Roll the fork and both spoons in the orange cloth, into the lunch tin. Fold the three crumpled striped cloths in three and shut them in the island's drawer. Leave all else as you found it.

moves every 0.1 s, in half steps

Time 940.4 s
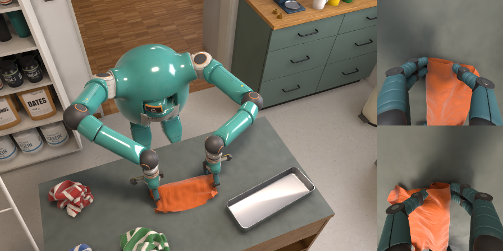C550 R459808420500600500467500594042t500468646i512526647m488528646e395723447 L518808437500600500533500405045t500532646i512471647m488468647e561756498

Ri500495500m500496500 Lt500495500i500505500m500505500
Rt500506499i500495500m500496500 Lt500494500i500505500m500505500
Rt500506499i500495500m500496500 Lt500494500i500505500m500505500
Rt500506499i500495500m500496500 Lt500494500i500505500m500506500
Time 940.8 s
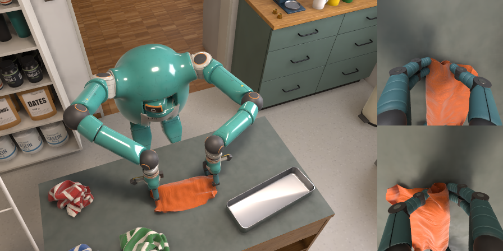C550 R459808420500600500467500594032t500473645i512521647m488524646e394723447 L519808437500600500533500405035t500527646i512476647m488472647e561756498

Rt500505500i500495500m500496500 Lt500494500i500505500m500506500
Rt500505500i500495500m500496500 Lt500493500i500505500m500506500
Rt500505500i500495500m500496500 Lt500493499i500505500m500506499
Rt500506500i500495500m500496501 Lt500493499i500505500m500506499
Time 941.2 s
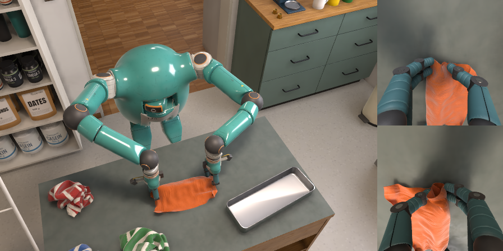C550 R459808420500600500467500594023t500476646i512515647m488519646e394723447 L519808437500600500533500405023t500520646i512482647m488479647e561756498

Rt500506500i500495500m500496501 Lt500493499i500505500m500506500
Rt500501499i500495500m500496500 Lt500494500i500505500
Rt500500499i500495500m500494500 Lt500494500i500505500m500505500
Ri500495500m500494500 Lt500495500i500505500m500506500
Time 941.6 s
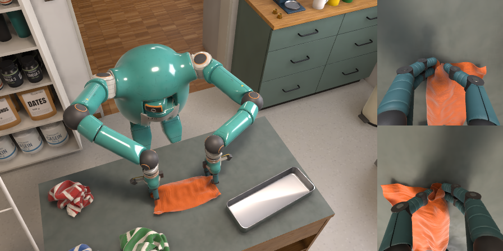C550 R458808420499600500467500594018t500477645i512510647m488515647e394723447 L518808437500600500532500405014t500515646i512486647m488481647e561756498

Ri500495500m500494500 Lt500494500i500506500m500506500
Ri500494500m500494500 Lt500494499i500506499m500507499
Ri500494500m500493499 Lt500494500i500506500m500502499
Ri500494499m500493499 Lt500494499i500506499
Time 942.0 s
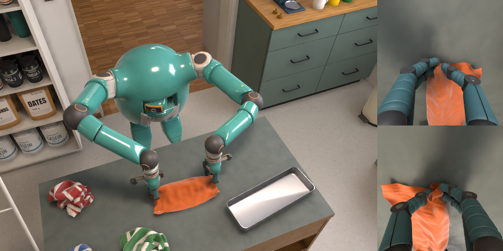C550 R458808420499600500467500594014t500477645i512505648m488510647e395723447 L518808437500600500532500405006t500510646i512490648m488483647e561756498

Ri500494499m500493499 Lt500494499i500506499
Rm500494499 Lt500493499i500502499
Rm500494499 Lt500492496i500507497m500506498
Rm500499499 Lt500486493i500513495m500512496
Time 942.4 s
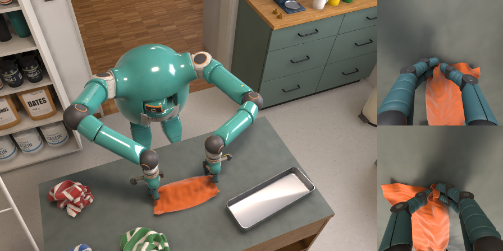C550 R459808420499600500467500594008t500477645i512501647m488504647e395723447 L519808437500600500533500405003t500507646i512490647m488483647e561756498

Rt500507498i500495497m500495497 Lt500481489i500518492m500516494
Rt500513496i500490495m500491495 Lt500483491
Rt500517494i500487493m500488494 Li500517493
hold
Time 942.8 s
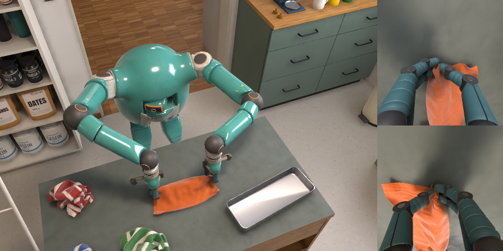C550 R459808420499600500467500594000t500483644i512497645m488500644e395723447 L518808438500600501533500405000t500505645i512491647m488486646e561756498

Rt500513495i500490495m500490496
hold
hold
hold
hold
hold
hold
hold
Rt500513495
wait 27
R502496498 L500500498
R502492498t500520491i500485491m500485492 L500496498t500478486i500522489m500519492
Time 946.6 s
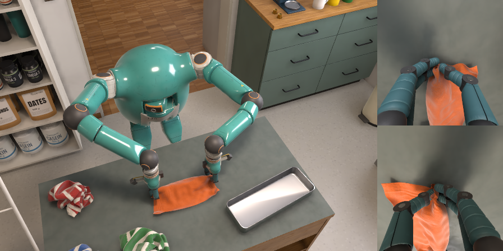C550 R459807420499600500467500594000t500483644i512497645m488500645e395723447 L518808438500600501533500405000t500505645i512491647m488486646e561756498

R502490498t500521490i500484490m500484491 L500492498t500476485i500523488m500520491
R500492498t500521489m500484491 L500490498
R500490498500500498500t500521490i500484490 L500490500498498500500
R502490498 L498490500
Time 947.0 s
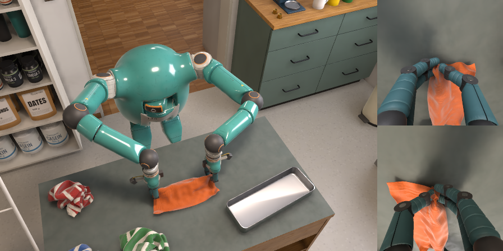C550 R459805419500600500467500594000t500485643i512497645m488497644e394722447 L518806437500600500533500406000t500505645i512491647m488487646e561755498

R502490500 L498490500
R502490500 L498490500
R500490498 L500490500
R500490498 L500490500
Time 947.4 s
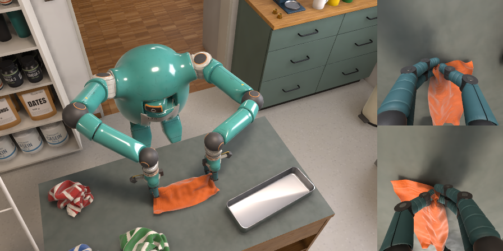C550 R459803419500600500467500594000t500486643i512497645m488497644e394721447 L518804437500600500533499406000t500505645i512491647m488487646e561754498

R502490498 L500490500i500523489
R502490498 L500490500
hold
R500498500
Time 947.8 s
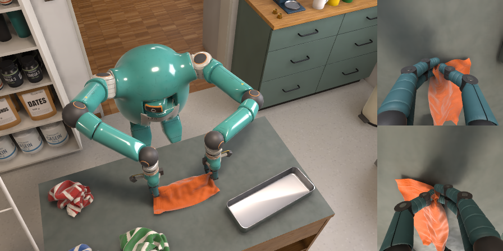C550 R459801419500600500467500594000t500486643i512497645m488497644e394720448 L518802437500600500533499406000t500505645i512491647m488487646e561753498

L500500500
hold
hold
hold
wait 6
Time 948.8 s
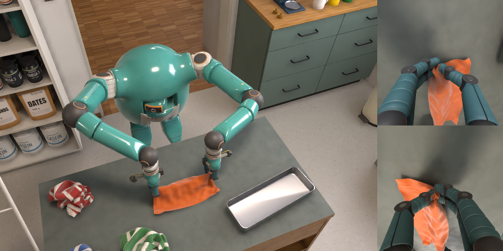C550 R459801419500600500467500594000t500486643i512497645m488497644e394720448 L518802437500600500533500406000t500505645i512491647m488487646e561753498

hold
hold
hold
hold
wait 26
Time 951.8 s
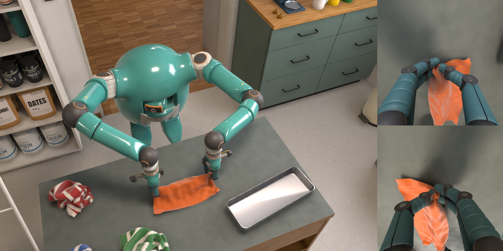C550 R459801419500600500467500594000t500486643i512497645m488497644e394720448 L518802437500600500533500406000t500505644i512491647m488487646e561753498

R500486500 L500486500
R500472500 L500472502
R500466500 L500464502
R500466500 L500466502
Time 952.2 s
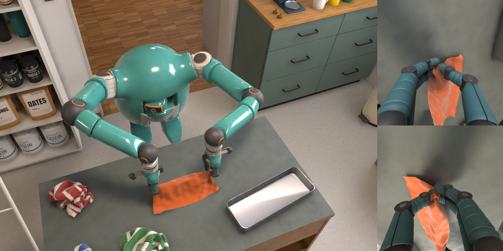C550 R459796419500600500467500594000t500486643i512497645m488497644e393719448 L518796438500600499533499406000t500505645i512491647m488487646e561751498

R502466500 L500468502
R502468500 L500468500
R500468500 L500466500
R500466498 L500466502
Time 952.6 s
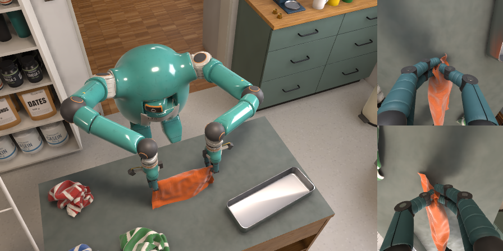C550 R459788419500600500467500594000t500486643i512497645m488497644e393716450 L518789438500600500533500406000t500505645i512491647m488487646e560747498

R500466498 L500466502e496470501
R502466500 L500466502e496464503
R500466500e504484509 L500466502e493468505
R500466500 L500466500
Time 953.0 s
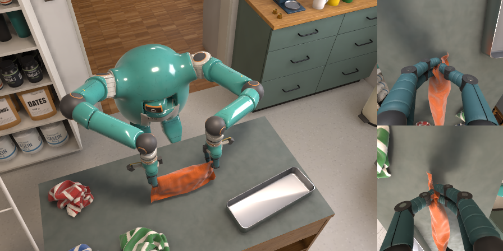C550 R459781419500600500467500594000t500486643i512497645m488497644e393713451 L518782438500600500533500406000t500505645i512491647m488487646e559741498

R500468500 L500466500
R502470500 L498470502e494480499
R502480500 L500482502502498500500e496482503
R500494500
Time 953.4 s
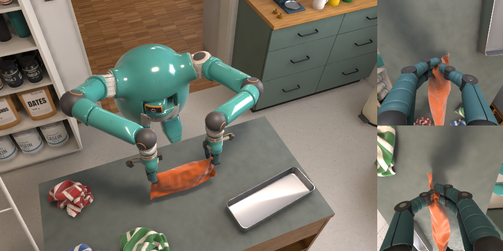C550 R460776419500600500467500594000t500486643i512497645m488497644e393711453 L518776439500600500534500406000t500505644i512491647m488487646e558736499

hold
hold
hold
hold
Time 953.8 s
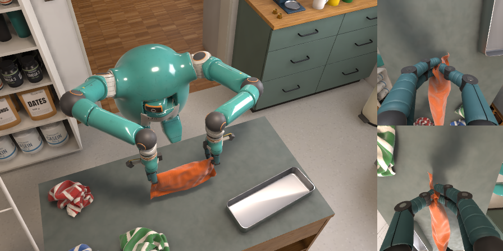C550 R460776419500600500467500594000t500486643i512497645m488497644e393711452 L518777438500600500534500406000t500505644i512491647m488487646e558736499

hold
hold
hold
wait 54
B501501501
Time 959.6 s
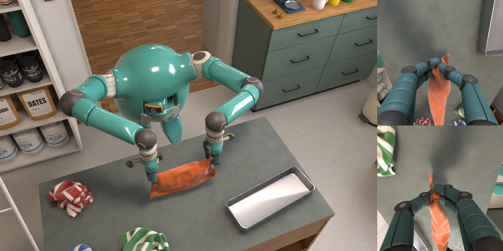C550 R460776419500600500467500594000t500486643i512497645m488497644e393711452 L518777438500600500534500406000t500505644i512491647m488487646e558736499

B502505503
B505511506
B508517510
B510522514
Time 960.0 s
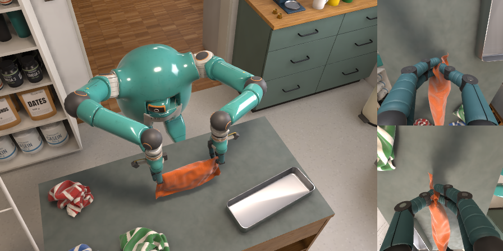C550 R469776418500600500465500593000t500486643i512497645m488497644e404711450 L527777440500600500536500407000t500505644i512491647m488487646e567736501

B512527517
B514531518
B515533520
B515535521
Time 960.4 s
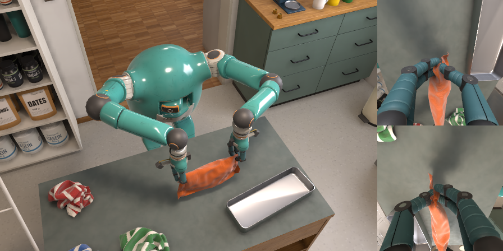C550 R489776419500600500460500592000t500486643i512497645m488497644e420711448 L545777443500600500541500409000t500505644i512492647m488487646e581736506

B515536522
B516535521
B515533520
B514531519
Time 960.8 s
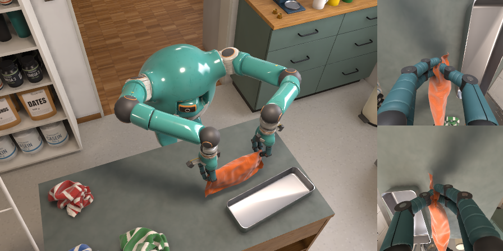C550 R515776421500600500454500589000t500486643i512497645m488497644e444711445 L570777448500600500547500412000t500505644i512492647m488487646e601736514

B512527516
B510522513
B507517511
B505512508
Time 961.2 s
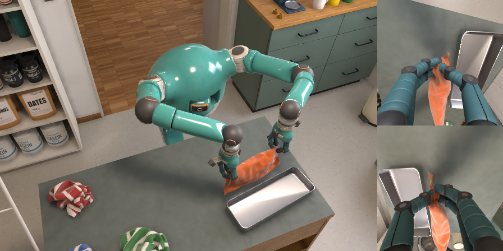C550 R532776423500600500450500587000t500486643i512497645m488497644e461711445 L586777453500600500550500414000t500505644i512492647m488487646e614736520

hold
hold
hold
hold
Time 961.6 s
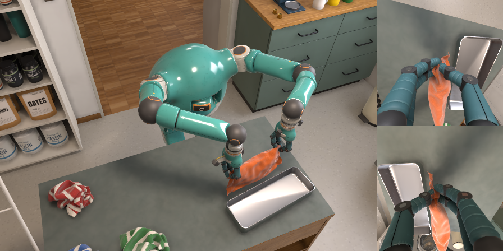C550 R534776423500600500450500587000t500486643i512497645m488497644e462711444 L587777454500600500551500414000t500505644i512492647m488487646e616736520

hold
hold
hold
hold
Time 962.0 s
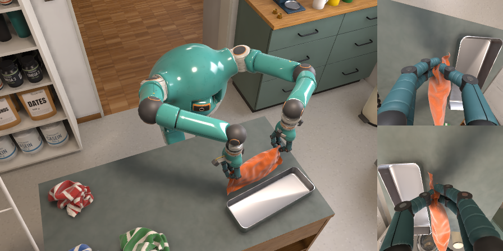C550 R534776424500600500450500586000t500486643i512497645m488497644e462711444 L588777454500600500551500414000t500505644i512492647m488487646e616736520

hold
hold
hold
hold
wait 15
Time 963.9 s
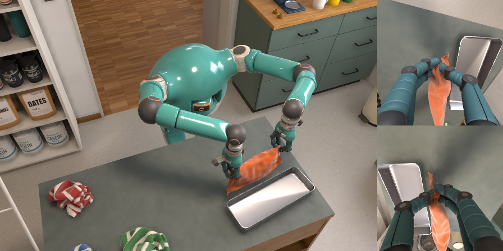C550 R534776424500600500450500586000t500486643i512497645m488497644e462711444 L588777454500600500551500414000t500505644i512492647m488487646e616736520

R504484499 L502482500e498482502
R508468498e505494505 L506466499e493466505
R509464496e512490508 L508462498e493470503
R509472492 L509472496500502500500e494486501
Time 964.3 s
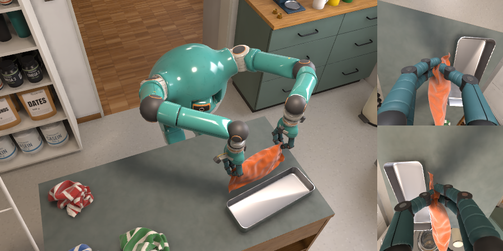C550 R536770423500600500450500586000t500486643i512497645m488497644e464710445 L589771454500600500551500414000t500504644i512492647m488487646e615732521

R510480490 L511480492e493490497
R511490486 L510490488
R514494479 L514494479
R517500470 L517498470
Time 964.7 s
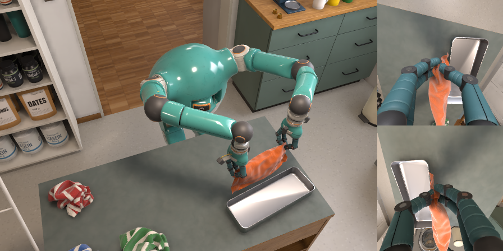C550 R538768419500600500450500587000t500486643i512497645m488497644e468710446 L592768450500600500550500414000t500504644i512492647m488487646e613730519

R518498468 L518498468
R517498470 L517500470
R510500480 L512500479
R506504489 L506500487
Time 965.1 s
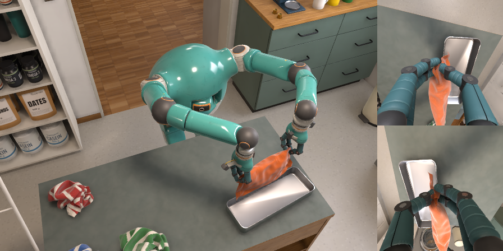C550 R541768414500600500450500586000t500486643i512497645m488497644e474713446 L595769444500600501550501414000t500504644i512492647m488487646e609730515

R503510493 L503508493
R502518498 L502518498498500500500
R500528498 L502528500
R500534498 L500534500
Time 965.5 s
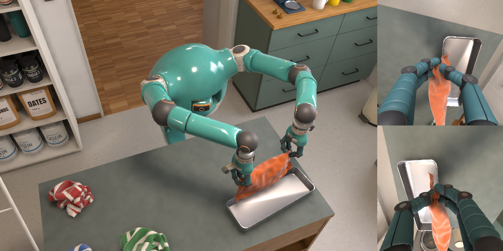C550 R542773413500600500450500586000t500486643i512497645m488497644e474715445 L595773444500600500550500414000t500504644i512492647m488487646e609732515

R500538498 L500540500
R500540500 L500540500
R500524500 L500526500
R498508500
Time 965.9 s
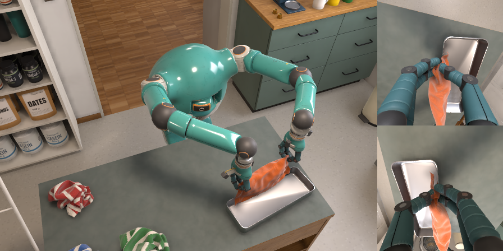C550 R542779413500600500450500586000t500486643i512497645m488497644e474717443 L595780444500600500550500413000t500504644i512492647m488487646e611736515

hold
hold
hold
hold
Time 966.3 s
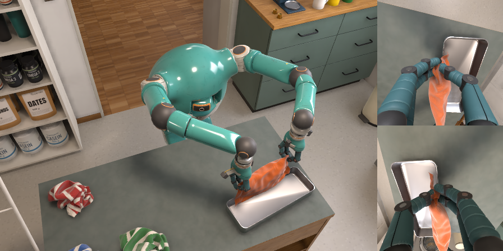C550 R542779413500600500450500586000t500486643i512497645m488497644e473717443 L595780444500600500550500413000t500504644i512492647m488487646e611736515

hold
hold
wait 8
R500508500 L500508500
R500518498 L500518498
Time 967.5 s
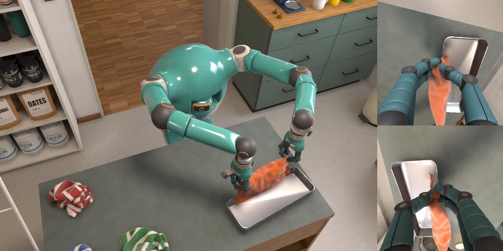C550 R542780413500600500450500586000t500486643i512497645m488497644e473717443 L595780444500600500550500413000t500504644i512492647m488487646e611736515

R501522496 L501522496
R501518496 L501520496
R503514493 L503516493
R504514491 L506512491
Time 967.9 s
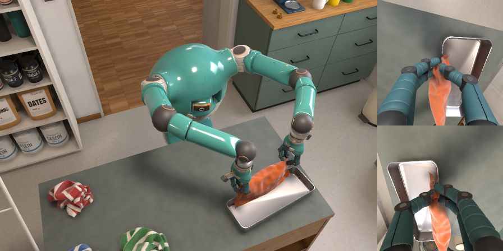C550 R542784412500600500450500586000t500486643i512497645m488497644e474720442 L595785443500600500550500413000t500505644i512492647m488487646e611739515

R508512486 L508512486
R509512484 L509512484
R509510484 L511510484
R509510482 L511510484
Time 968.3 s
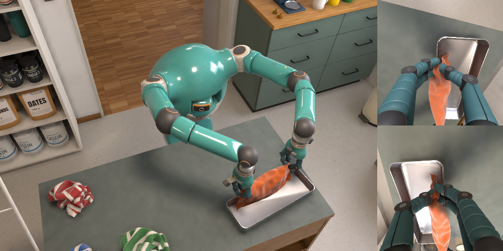C550 R544787409500600500450500586000t500486643i512497645m488497644e477722442 L597787439500600500550500414000t500504644i512492647m488487646e609740512

R509510482 L509510484
R509512484 L509510484
R509512484 L509512484
R509512484 L509512484500500498500
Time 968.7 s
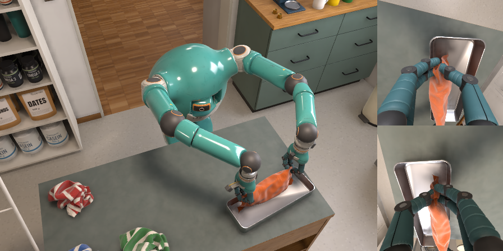C550 R546789405500600500450500586000t500486643i512497645m488497644e481726442 L599790436500600500550500413000t500504644i512492647m488487646e606741510

R509510486 L509510484
R508510486 L509508484
R508512486 L509510486
R507514484 L508512486
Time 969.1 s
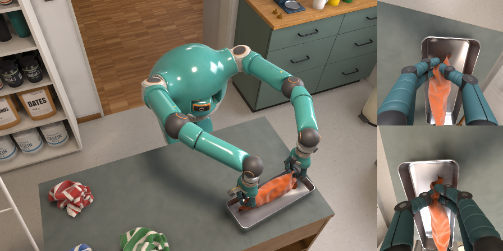C550 R548792402500600500450500586000t500486643i512497645m488497644e485729442 L601792432500600500550500414000t500505644i512492647m488487646e603743507

R508514486 L508514488
R506516489 L506514489
R506516489 L506516489
R506516491 L506516489
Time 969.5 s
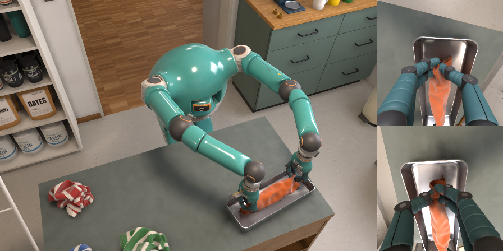C550 R550795399500600500450500586000t500486643i512497645m488497644e489733442 L603796430500600500550500414000t500504644i512492647m488487646e599745504

R504518491 L506518491
R504516491 L504516491
R503510495 L503510495
hold
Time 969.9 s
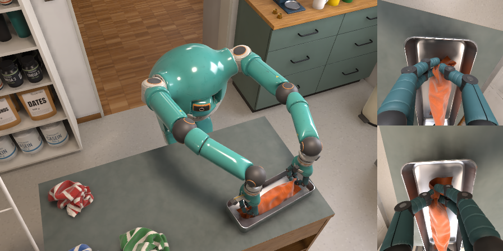C550 R551798397500600500450500586000t500486643i512497645m488497644e491736442 L604799428500600500550500413000t500504644i512492647m488487646e597747502

R500500500
hold
hold
hold
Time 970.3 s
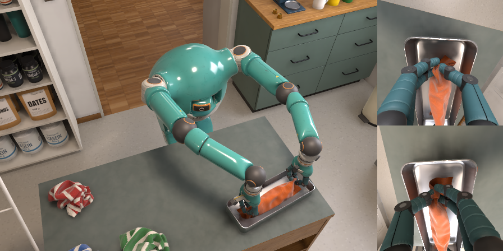C550 R551798397500600500450500586000t500486643i512497645m488497644e491736442 L604799428500600500550500414000t500504644i512492647m488487646e597747502

L500500498
L500498498
hold
hold
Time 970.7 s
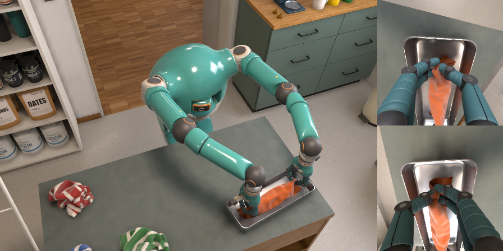C550 R551798397500600500450500586000t500486643i512497645m488497644e491736442 L604799428500600500550500414000t500504644i512492647m488487646e596746502

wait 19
R500504500 L498504500
R500510500 L498510500
R500512500 L500512500
R500510500 L500512500
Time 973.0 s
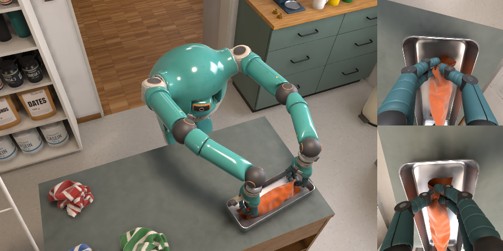C550 R551800397500600500450500586000t500486643i512497645m488497644e491737442 L604800428500600500550500414000t500504644i512492647m488487646e597747502

R500510502 L498510500
R500512502 L498510502
R500510500502502500500 L498510502
R500510500 L498510500
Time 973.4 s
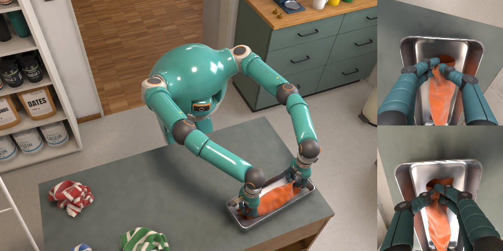C550 R551802398500600500450500587000t500486643i512497645m488497644e491738442 L603803428500600500550500414000t500504644i512492647m488487646e598749503

R500506500
L500502500500500502500
hold
hold
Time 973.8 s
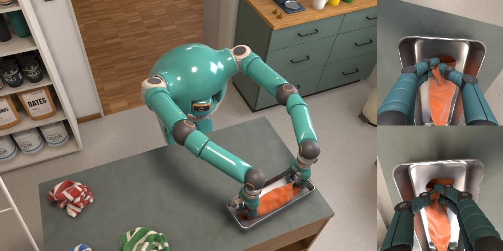C550 R551803398500600501450500587000t500486643i512497645m488497644e491739442 L603804428500600500550500414000t500504644i512492647m488487646e598749503

hold
hold
hold
R498500500
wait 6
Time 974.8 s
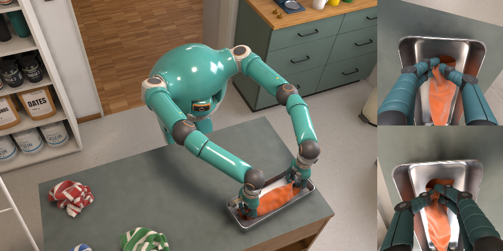C550 R550803398500600501450500587000t500486643i512497645m488497644e491738442 L603804428500600500550500414000t500504644i512492647m488487646e598749503

Rt500518491i500487492m500488493 Lt500480488i500520490m500516493
R500500498t500509497i500501498m500501499 Lt500494495i500508495m500507497
R500500498498500502500t500498501i500517501m500516502 Lt500510500i500494499m500497500
R500500500t500494502i500522502m500521503 Lt500515501i500490500m500494501
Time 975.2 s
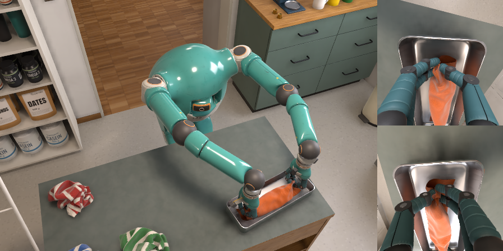C550 R550803397500600500450500587000t500487643i512501645m488502644e491739442 L603804428500600500550500414000t500507644i512491646m488487646e597749503

R500498502500498500500t500492503i500522502m500521502 L502500500500500498500t500516502i500488500m500493501
Rt500494502i500512501m500512501 Lt500510501i500492500
R500500500t500498500i500504500m500504500 Lt500503500i500497500m500498500
hold
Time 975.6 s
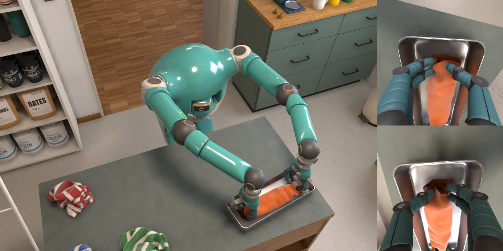C550 R550803397500600500450500586023t500480646i512520646m488520646e491738442 L603804428500600500550500414023t500521645i512481646m488481647e598749503

R500500500498500500500i500499500m500499500 Lt500499500
L500498500
Rt500501500
Rt500505499i500496499m500496499 L500500500
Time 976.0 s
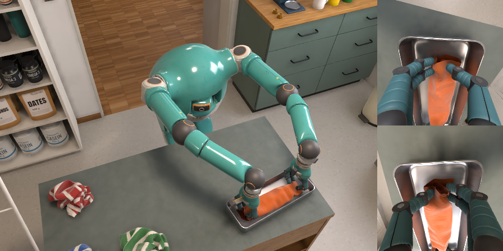C550 R550803397499600499450500586022t500480645i512519646m488519646e490738442 L603803428500600500550500414022t500520645i512481647m488481646e598749503

Rt500510497i500493498m500493498
Rt500510497i500493498m500492498
Rt500505498i500496499m500496499
Rt500500501i500499500m500499500
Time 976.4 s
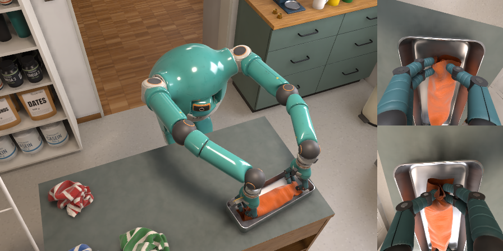C550 R550803397499600499450500586006t500489642i512513645m488513645e490738442 L603803428500600500550500414022t500520645i512481647m488481646e598749503

hold
Rt500497502i500501501m500501501
hold
R495494495t500498501i500501501m500501501 L507494503498502500500
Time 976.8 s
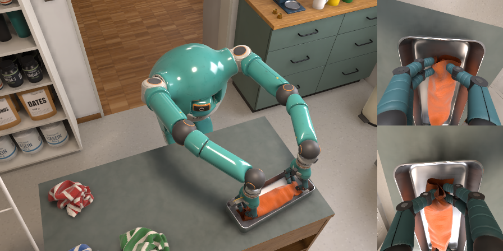C550 R550803397499600499450500586010t500487644i512514645m488514646e490738442 L603803428500600500550500414022t500520645i512481647m488481646e598749503

R486486491502500500500 L516484509
R482476489 L519476513
R486470492 L512470510
R493466497 L505466505
